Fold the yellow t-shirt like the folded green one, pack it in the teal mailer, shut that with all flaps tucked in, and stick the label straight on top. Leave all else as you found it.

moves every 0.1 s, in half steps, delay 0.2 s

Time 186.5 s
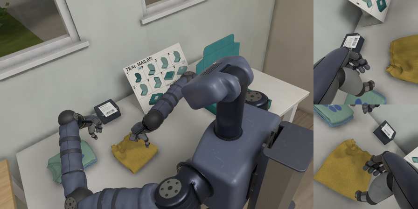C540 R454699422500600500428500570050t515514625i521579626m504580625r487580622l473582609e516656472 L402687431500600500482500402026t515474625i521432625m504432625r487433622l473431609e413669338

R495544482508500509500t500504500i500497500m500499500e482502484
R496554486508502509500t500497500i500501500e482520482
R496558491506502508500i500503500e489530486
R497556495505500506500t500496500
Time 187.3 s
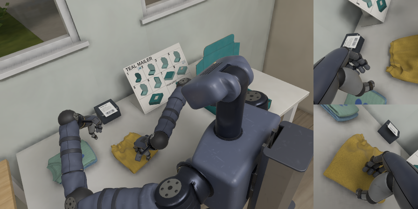C540 R452718418491599508429488570042t515518624i521575625m504576625r487576622l473578609e511662467 L402687431500600500482500402026t515474625i521432625m504432625r487433622l473431609e413669338

hold
hold
R500502500
R500504500
hold
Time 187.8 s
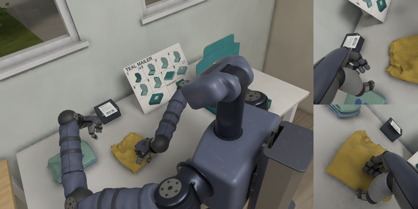C540 R452722418491599508429488570042t515518624i521575625m504576625r487576622l473578609e511665467 L402687431500600500482500402026t515474625i521432625m504432625r487433622l473431609e413669338

R500504500
hold
R500504500
hold
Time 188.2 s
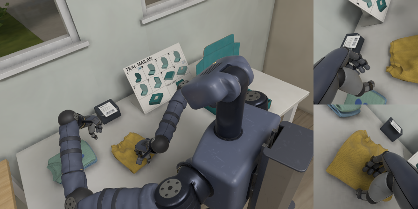C540 R452722418491599508429488570042t515518624i521575625m504576625r487576622l473578609e511665467 L402687431500600500482500402026t515474625i521432625m504432625r487433622l473431609e413669338

R500504500
R500504500
R500504500
R500504500
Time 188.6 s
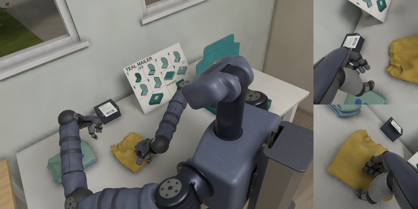C540 R452723418491599509429488570042t515518624i521575625m504575625r487576622l473578609e511665466 L402687431500600500482500402026t515474625i521432625m504432625r487433622l473431609e413669338

Rm500500501
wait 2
Rt500505500i500496500m500495500r500495500l500496500
R500504500
R500506500i500496500m500495500r500495500l500496500
Rt500504500i500496500m500495500r500495500l500496500
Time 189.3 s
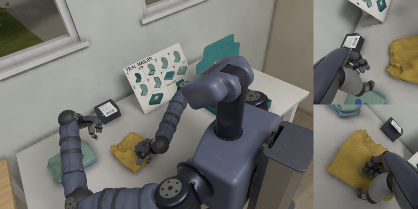C540 R452723418491599509429487570038t515521624i521573625m504573625r487573622l473576609e511666466 L402687431500600500482500402026t515474625i521432625m504432625r487433622l473431609e413669338

R502506501t500504500i500496500m500495500r500495500l500496500
Rt500504500i500496500m500495500r500495500l500496500
R502508501t500504500i500495500m500495500r500495500l500495500
Rt500505500i500495500m500495500r500495500l500495500
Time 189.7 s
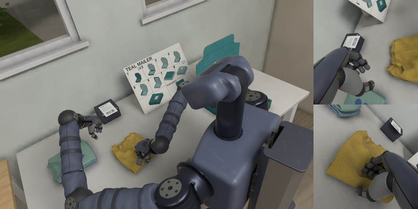C540 R451723418491599509429487570030t515525624i521569625m504569625r487568622l473571609e511666466 L402687431500600500482500402026t515474625i521432625m504432625r487433622l473431609e413669338

Rt500505500i500495500m500495500r500494500l500495500
Rt500505500i500494500m500495500r500494500l500494500
R502508499t500506500i500494500m500495500r500494500l500494500
Rt499506499i500493499m500495500r500494499l500494500
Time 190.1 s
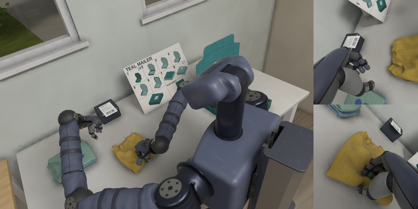C540 R451723418491599509429487569023t515528625i521566626m504565625r487563622l472566609e512666466 L402687431500600500482500402026t515474625i521432625m504432625r487433622l473431609e413669338

R502508499t499507499i500493499m500495500r500493499l500494500
Rt500506499i500493499m500495500r500494499l500494500
Rt500506500i500494500m500495500r501494500l500494500
Rt500501500i500493500m501500500r501494500l500494500
